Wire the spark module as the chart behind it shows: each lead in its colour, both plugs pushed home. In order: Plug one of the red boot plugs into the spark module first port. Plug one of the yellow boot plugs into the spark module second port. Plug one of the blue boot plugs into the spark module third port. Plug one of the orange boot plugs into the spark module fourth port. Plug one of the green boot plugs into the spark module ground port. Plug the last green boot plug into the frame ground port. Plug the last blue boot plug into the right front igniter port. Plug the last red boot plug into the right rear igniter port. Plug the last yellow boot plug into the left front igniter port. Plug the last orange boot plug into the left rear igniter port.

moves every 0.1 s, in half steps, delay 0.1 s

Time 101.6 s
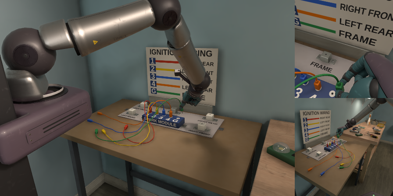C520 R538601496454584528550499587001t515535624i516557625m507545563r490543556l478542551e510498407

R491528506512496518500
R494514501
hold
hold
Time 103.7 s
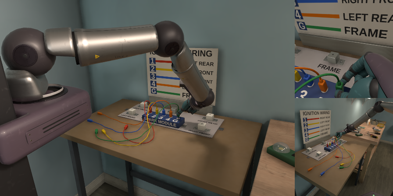C520 R535610499443574535547494588001t516535624i516557625m507545563r490543556l478542551e512514407

hold
hold
hold
R497502498504500498500
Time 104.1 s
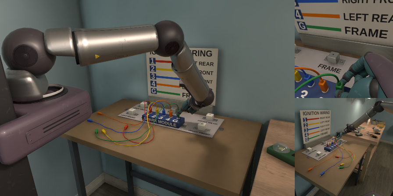C520 R535610499443575535547495588001t516535624i516557625m507545563r490543556l478542551e512514407

R497504498505500496500t504528488i505472486l500500501
R496508495505500496500t505535482i507466480
R495510496t505536482i507465480
R497514498
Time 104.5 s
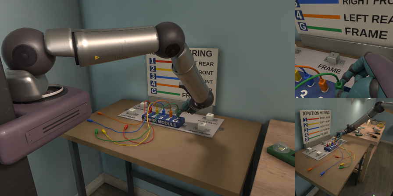C520 R535610499445574537547491588000t516536624i517557625m507545563r490543556l478542551e513515406

R497516498i507465479l501500500
R495518496
R495516496
R494520495
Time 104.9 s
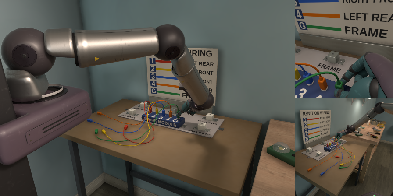C520 R535612499445574538547491588000t517536624i516557625m507545563r490543556l478542551e513517406

R494524495
R491526496
R491528496
R491526496
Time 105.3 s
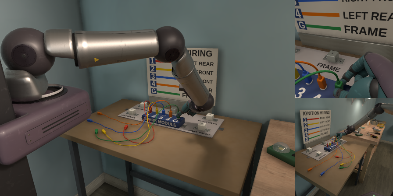C520 R535613499445574538548491587000t519536624i516557625m507545563r490543556l478542551e513518406

hold
hold
R492514497
R492506497
R494500498
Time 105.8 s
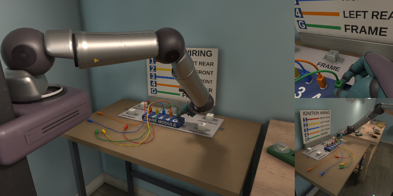C520 R535613499445574538548490587000t519536624i516557625m507545563r490543556l478542551e513519406

R496496499
R496494499
hold
hold
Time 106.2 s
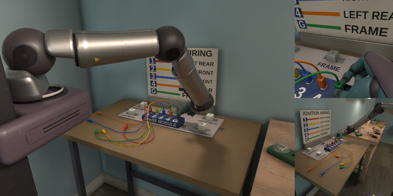C520 R535613499445575537547491588000t518536624i516557625m507545563r490543556l478542551e513517406

Rt502528487i505473486
Rt501510497i502490497
Rt500499500i500501500
Rt500497500i499503500
Rt500495500i499504500
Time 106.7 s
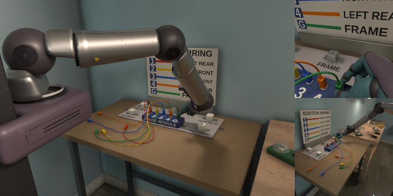C520 R535613499445575537547491588003t517534624i516559626m507545563r490543556l478542551e513517405

Rt499483500i499517500m500498503r500500503l501498502
Rt498485500i499518499m500499503r500499504l501497503
Rt498489500i499512500m500499507r500498507l501498505
Rt499497500i500503500m500499507r500499504
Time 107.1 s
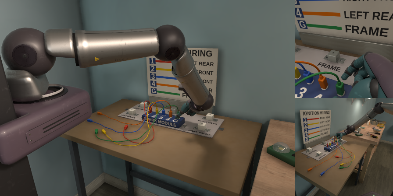C520 R535613499445575537547491588025t516520624i515575625m507544566r490542559l479539553e513517406

Rm500500506r500501504l500500503
Rm500500504r500500502
Rr500500502l500500502
Rm500500502
R502490494r500500501l501500502
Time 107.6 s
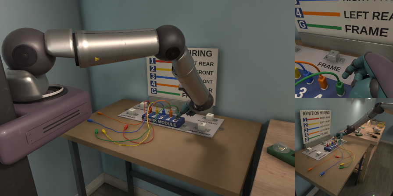C520 R535613499445575537547491588026t515518624i515576625m507543573r490541564l478539557e513517406

R508478489r500499501
R511452481
R508426476497502500500r500499501
R490400476488508499500
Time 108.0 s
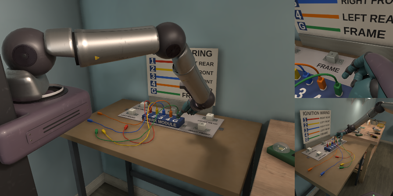C520 R536609497445575537547491588026t515518624i515576625m507543574r490541565l479539559e513514404

R469386478480516498500
R440390481474522498500
R414404482470528498500
R392436482470530498500
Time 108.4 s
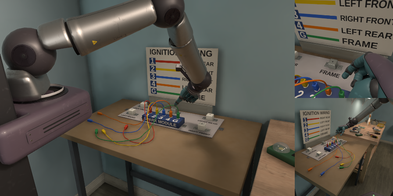C520 R533591493448578534555499584026t515518624i515576625m507543574r490540566l479539559e510490400

R379464479468530499500
R370494478470530501500
R369510477470530501500
R370524475472532502500
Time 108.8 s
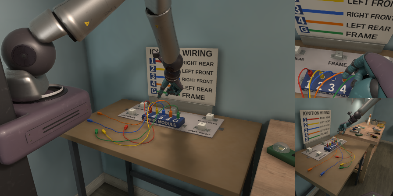C520 R510584489456585528571515569026t515518624i515576625m507543574r490540566l479539559e498467402

R373532475473534503500e491496523
R376540474475536504500e507520525
R377544475479536505500e513536537
R377546475484538506500e518552543
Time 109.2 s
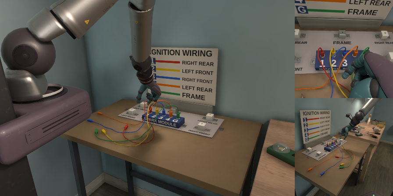C520 R490589486459588523582525551026t515518624i515576625m507543574r490540566l479539559e498467404

R378546474492540504500e523568551
R378548474503540502500e525592558
R379548472514538498500e525616568
R378550474525532493500e518640582
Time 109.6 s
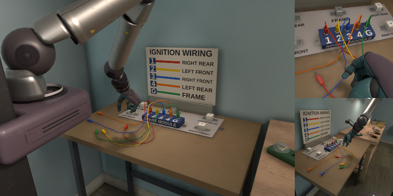C520 R466598481463588529592530526026t515518624i515576625m507543574r490540566l479539559e503484415

R378550474533526489500
R382552476537520487500
R390556482539516484500
R410556494537512483500
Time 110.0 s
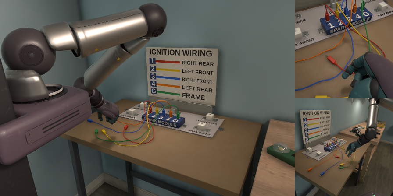C520 R448606478473584547596521517026t515518624i515576625m507543574r490540566l479539559e502505429

R434556506534508480500
R461544514526506484500
R481530513518504488500
R494514508510502493500
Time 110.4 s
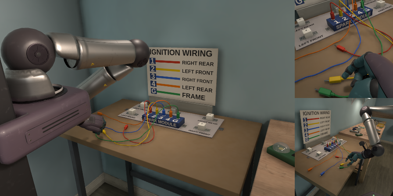C520 R435616479485574565599508515026t515518624i515576625m507543574r490540566l479539559e488530445

hold
hold
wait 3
R502500497
hold
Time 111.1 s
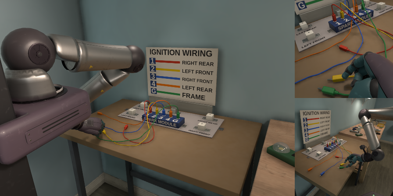C520 R434618480488572568599504514026t515518624i515576625m507543574r490540566l479539559e485533447

hold
hold
R500502503t499506500i500494500
R498506506t500504500i501496500
R496510512500498500500t501516497i502484497m500500498r500500498l500500499
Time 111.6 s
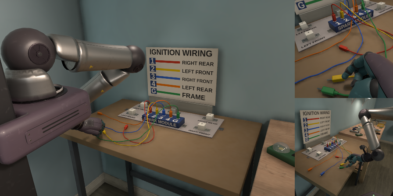C520 R434618481488572568599504514022t515521624i515573626m507543574r490540566l479539559e485533447

R493512513t500504500i500495500m499500500r501500500l500500501
R494514515t499503500i499497500r500500501l500500501
R497514515t499499501i499500501r500500501l500500501
R499516514t500502500
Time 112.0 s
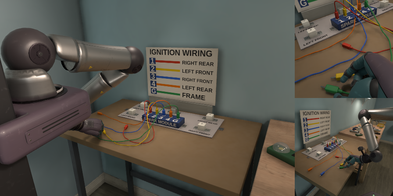C520 R433620484487572568599504515012t515528624i515566625m506543574r490540566l479539560e483534448

R501516513t501512497i502487497m500500499r500500498l500500498
R502514511t500502500i500499500m500500501r500501500l500500499
R503510510t501509498i501491498m500500499r500500499l500500499
R502506504t501509498i501492498m500500497r500500497l501500497
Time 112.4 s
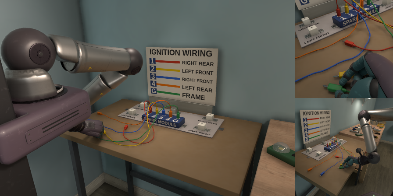C520 R433623486487572568599504515003t515533623i516560624m506543574r490541565l478539559e482536449

Rt500504499i500496499r500500497
Rt500501500i500499500m500500497r500500497
Ri499500500m500500497r500500497l500501498
Rt499500500i500501500m500500497
Rt499501500i500499500r500501498
Rt500506498i501495498
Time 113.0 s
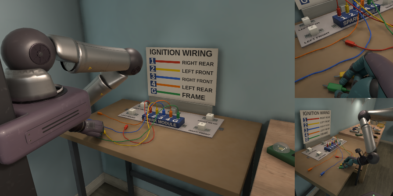C520 R433624487487572568599504515003t516533623i516559624m506544569r490540560l479540555e482536449

Rt500511497i501490497m500501498r500501498l500501498
Rm500500497
Rt500507498i501494498r500501497l500501498
R501500498t500508498i501493498m500500497l500501498
Rt500509497i501492497
Rt501511497i502490497r499501499
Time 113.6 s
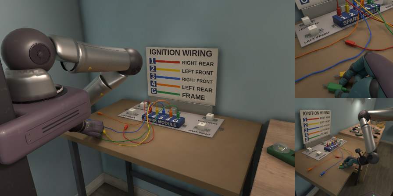C520 R433624487487572568599504515002t515535623i516558624m506544564r490542557l478542552e482536449

R501498498m500501499r499501499
R501490498t501512496i502489496
R503476500500498500500e512486494
R509450504497494498500t500508498i500492498m500500499
R523430512492490494500t500504499i500496499
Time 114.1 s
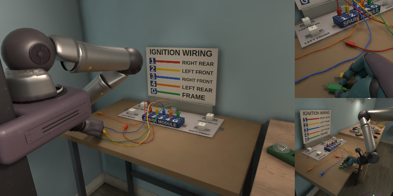C520 R433622487487572568599504515002t515535623i516558624m506545563r490543556l478542551e483535448

R552426527485482487500m500500501
R578434542477476481500r500500501
R597442550473474476500l501500501
R602444554472474475500
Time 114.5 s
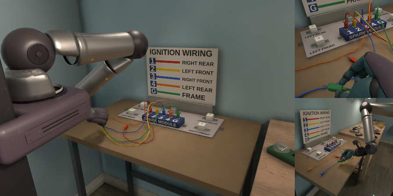C520 R441611491486578560597499524002t515535624i516559625m506545563r490543556l478542551e489517446

R601444555470474473500e508370461
R599440554470476473500e497380463
R596438555468478472500i501494498m500500501e484388471
R596436555468478472500e471398479
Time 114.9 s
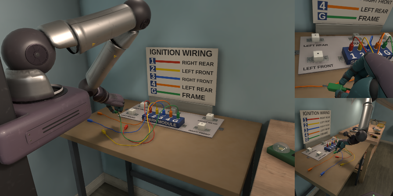C520 R459602501491590543591489541002t515535624i516559625m506545564r490543557l479542552e491494439

R593436555467480471500l500499500e463410486
R595436553467480471500i501495499
R595436553468482469500t501506499i501494499
R595438553468482469500t501505499i501495499
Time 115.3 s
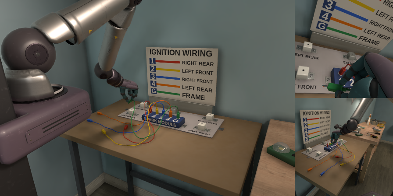C520 R477591510503597523582484554002t515534624i516559625m506545564r490543557l478541552e485477436

R593442555467482471500t501506499i501494498
R595446556467482471500t501508498i501492497m500500499l500501500e478490514
R599454557467480471500t501509497i501491497r500500499l500501499
R602468557467480471500t501511496i501490496
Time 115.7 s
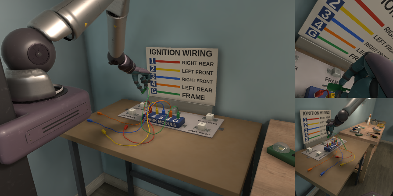C520 R494581520520598505573482566002t516534624i516558625m506545564r490543557l478541552e479470437

R604488558467478471500t501512496i502489496m500500499
R601512555468478469500t501513496i502487495
R586548548469476471500r500501499
R575578537469476471500
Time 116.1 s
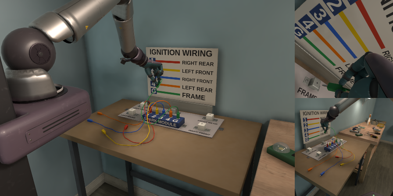C520 R513578530537592489561485578002t516535624i517558625m506545563r490543556l478542551e478477443

R559600528471474472500
R550606519471472472500
R540598509473472473500
R530584502476472475500
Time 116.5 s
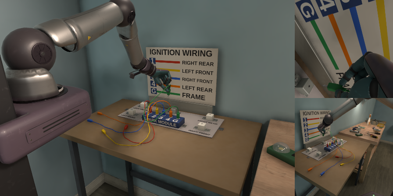C520 R527595536556580479544493590001t516535624i516558625m506545563r490543556l478542551e477500453

R520560497483478483500
R511540495489484487500
R505520496495492494500t500508497i501492497
Rt500504499i501495499
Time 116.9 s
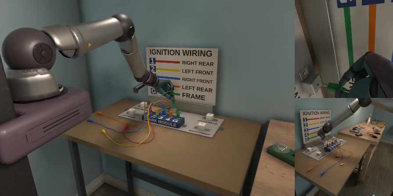C520 R531604536566572478533499594001t516535624i516558625m506545563r490543556l478542551e476507455

Rm500500501r500499501
R501498496t500505499l501500501
hold
Rt500507498m500500501r500500501l501499501
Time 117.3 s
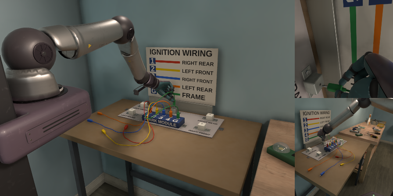C520 R531606536567571478531499595003t515534624i516559625m506545564r490543557l478542551e476508456

hold
R500498497504498498500
R498500496510498497500
hold
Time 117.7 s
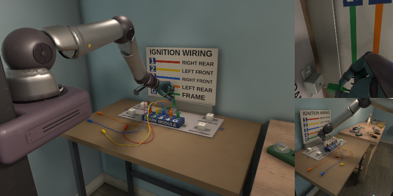C520 R531606536568571479531499595002t515535624i516559625m506545564r490542558l479541552e476508456

R497502498507500497500
R500504497
R500506497
R500506497
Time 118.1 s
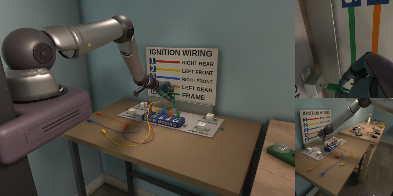C520 R531606536569570482531494595002t515535624i516559625m506545564r490542558l479541552e475507456

R500506497
R500508497
R500508497
R500508497t502506499i501493498
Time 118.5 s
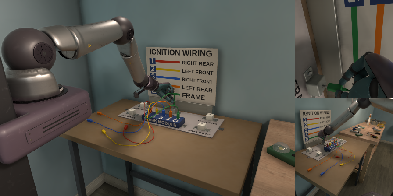C520 R531608536569570482531494595002t515535624i516559625m506545564r490542558l479541552e475509456

R498506496
Rt503508498i501491497r500500499
R500498497t503510497i501489496m500500499l500501499
hold
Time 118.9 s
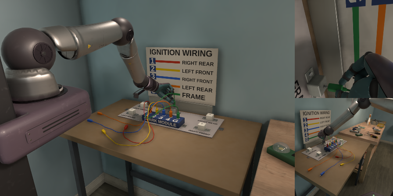C520 R531608536569570482531494595002t515535624i516559625m506545564r490542558l479541552e475509456

Rr500501499
Rm500500499
hold
hold
R499498494506500499500t502506498i501494498
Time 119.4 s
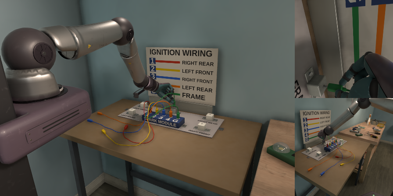C520 R531608536569570482531494595002t515535624i516558625m506545563r490543556l478542551e475509456

R496498495508500499500m500500501
R496502495508500499500r500499501
R498506496l500499501
R501510496
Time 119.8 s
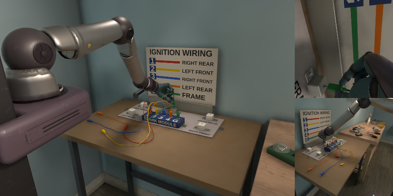C520 R531608536569570485531490595002t515535624i516559625m507545564r490543557l478542551e475508456

R499514494t502507498i501492498
R500516493t502509498i501490497r499501499l501500499
R499520492t503510497i502489496m500500499
R500524490t504511497i502487496l500501499
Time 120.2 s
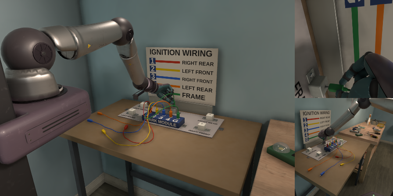C520 R530609536570570486530489595001t514536624i516559625m507545564r490542557l478541552e475509456

R500522493t504512496i503486495
R500520493t504513496i502485495r500500499
R500518493
Rt505512496
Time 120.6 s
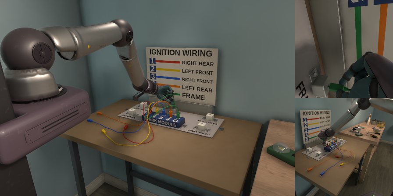C520 R530610536570570486530489595000t513536623i516559625m507545563r489543556l478542551e475511456

hold
hold
R500520490t507518494i504478491
R498524489t507520493i505476490
R499526487t507520492
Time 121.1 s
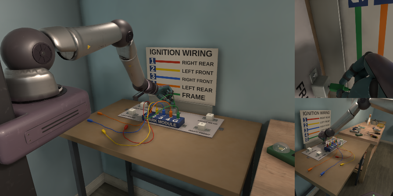C520 R530611536570570486530489595000t513537623i516559625m507545563r490543556l478542551e475511456

R499530487t504521492
hold
hold
hold
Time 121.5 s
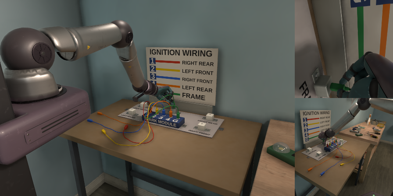C520 R530612535570570486530488595000t512538623i515560625m507545563r490543556l478542551e475512457

hold
R501512488
R501506491
R500498493
R501494496
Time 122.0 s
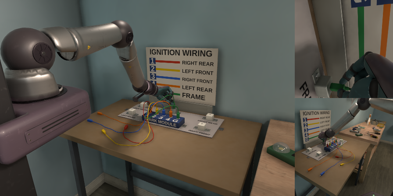C520 R530612535570570486530489595000t512538623i515560626m507545563r490543556l478542551e475511457

R501494496
hold
hold
Rt502516494i503482493
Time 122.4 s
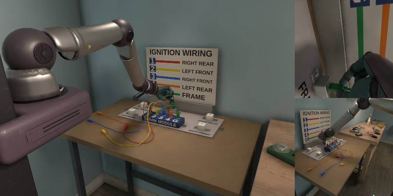C520 R530611535569570486530490595000t513538623i515560626m507545563r490543556l478542551e475510456

Rt501505498i501494498
Rt500499500i500501500
Rt500497500i500503500
R501496496t500495500i500504500
Rt501482500i500515499m500499505r500498504l501498502
Rt501484501i499516499m500499504r500499504l500499503
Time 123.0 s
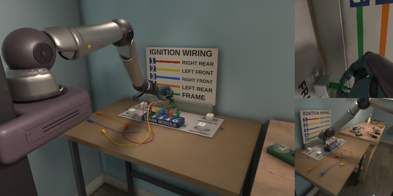C520 R530611535569570485530490595004t513535623i515564626m507545563r490543556l478542551e475510456

Ri499510500m500499509r500498507l501498506
Ri500502500l500499503
Rt501498500i500498500m500500506r500500504l501498503
Rr500500502l501499503
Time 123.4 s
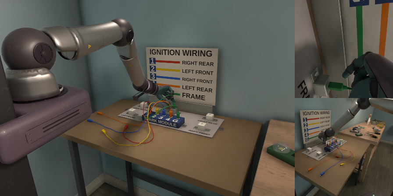C520 R530611535569570485531490595026t514519624i515577625m507543571r490541562l478540556e475510456

Ri500499500r500500502
hold
R493492500r500500502l500501501
R483482500
R464464501
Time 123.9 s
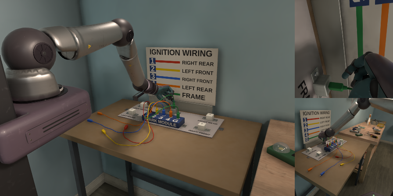C520 R530611535569570485531490595026t515518624i515575625m507543574r490541565l479539559e475510456

R448450500502502504500
R432434498504504515500
R423426491506504526500
R413430484509506536500
